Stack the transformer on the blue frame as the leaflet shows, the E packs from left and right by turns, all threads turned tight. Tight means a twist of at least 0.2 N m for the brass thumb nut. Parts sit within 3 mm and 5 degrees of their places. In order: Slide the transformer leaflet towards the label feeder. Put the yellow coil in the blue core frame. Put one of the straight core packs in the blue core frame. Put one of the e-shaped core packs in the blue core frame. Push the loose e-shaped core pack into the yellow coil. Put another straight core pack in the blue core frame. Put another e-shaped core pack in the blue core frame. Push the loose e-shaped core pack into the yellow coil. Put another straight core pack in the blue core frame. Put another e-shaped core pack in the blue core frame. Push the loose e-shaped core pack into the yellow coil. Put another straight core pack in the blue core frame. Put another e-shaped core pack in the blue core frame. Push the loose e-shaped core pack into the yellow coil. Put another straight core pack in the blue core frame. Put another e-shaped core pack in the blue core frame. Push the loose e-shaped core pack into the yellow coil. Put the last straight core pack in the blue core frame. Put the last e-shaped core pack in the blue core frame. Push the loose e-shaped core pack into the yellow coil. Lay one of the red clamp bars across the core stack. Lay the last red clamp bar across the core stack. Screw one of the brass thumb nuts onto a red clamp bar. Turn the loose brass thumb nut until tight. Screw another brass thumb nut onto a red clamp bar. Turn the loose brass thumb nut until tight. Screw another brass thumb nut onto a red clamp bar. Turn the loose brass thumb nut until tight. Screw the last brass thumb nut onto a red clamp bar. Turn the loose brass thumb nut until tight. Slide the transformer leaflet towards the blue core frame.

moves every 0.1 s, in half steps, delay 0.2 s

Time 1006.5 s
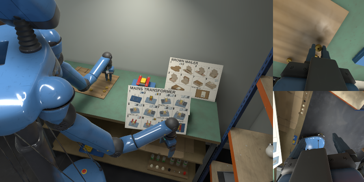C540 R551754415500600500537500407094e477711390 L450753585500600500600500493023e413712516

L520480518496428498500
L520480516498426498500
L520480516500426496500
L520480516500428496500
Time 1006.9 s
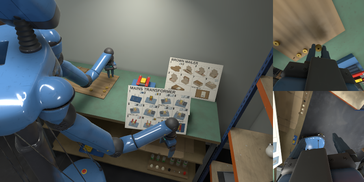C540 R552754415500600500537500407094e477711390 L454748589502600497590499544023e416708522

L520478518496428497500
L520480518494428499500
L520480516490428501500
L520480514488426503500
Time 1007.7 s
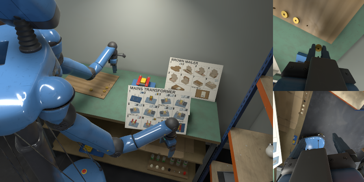C540 R551754415500600500537500407094e477711390 L462739595506600493506506600023e422699531

L516482514493436505500
L513484510493446505500
L509490507496468502500
hold
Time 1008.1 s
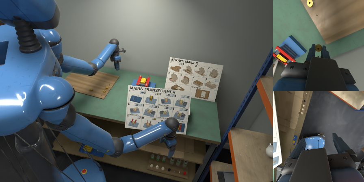C540 R551754415500600500537500407094e477711390 L467735599508599490449513585023e425692536

hold
hold
B501499500
B505497500
B510493500
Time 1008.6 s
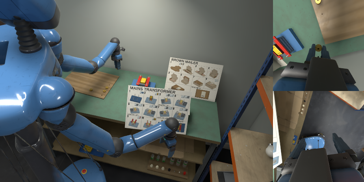C540 R551754415500600500537500407094e477711390 L468734600508599489437514577023e426691538

B515489500
B520485500
B524482500
B527480500
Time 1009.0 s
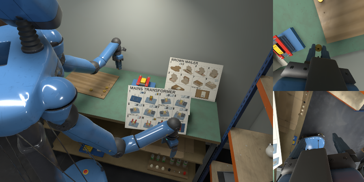C540 R555753414500600500537500407094e482711389 L472734599509599489437514577023e430691536

B529479500
B531478500
B531478500
B530478500
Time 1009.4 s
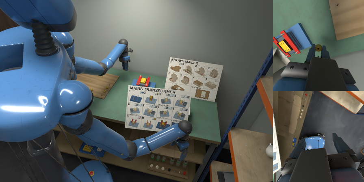C540 R570754410500600500537500407094e496711385 L487734595508599489437514577023e444691533

B529479500
B527480500
B524482499
B520485499
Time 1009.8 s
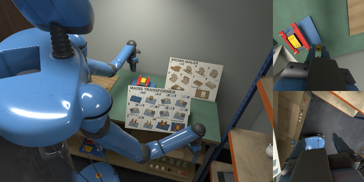C540 R586754406500600500537500407094e512711381 L503734591508599489437514577023e460691528

B515489500
B510493501
B505497500
hold
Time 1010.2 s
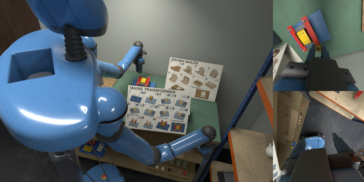C540 R598754403500600500536500407094e523711378 L515734588508599489437513577023e472691525

hold
hold
hold
hold
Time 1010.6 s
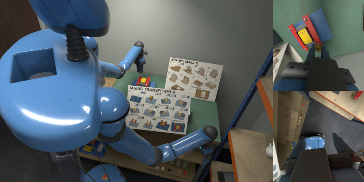C540 R599754403500600500536500407094e524711378 L516734588508599489438514577023e473691525

hold
hold
hold
hold
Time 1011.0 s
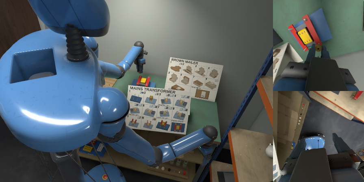C540 R599754403500600500536500407094e524711378 L516734588508599489438514577023e473691525

hold
L504506503
L511514507500500498500
L509518505
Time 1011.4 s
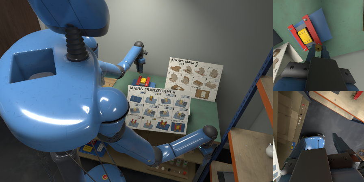C540 R599754403500600500536500407094e524711378 L516734588508599489438514577023e473691525

L502518502
L498514500
L498508498
L500504496
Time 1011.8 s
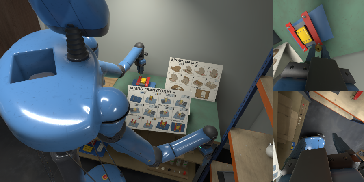C540 R599754403500600500536500407094e524711378 L517737589509599489438514577023e473690526

L503502496
L505502493
L503500496502500500500
L503500496504500501500
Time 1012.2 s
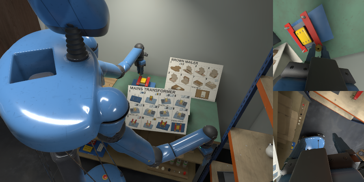C540 R599754403500600500536500407094e524711378 L517739588509599489438514577023e473690525

L501502496507500505500
L500504498511500511500
L498506500516500512500
L500506500511500509500
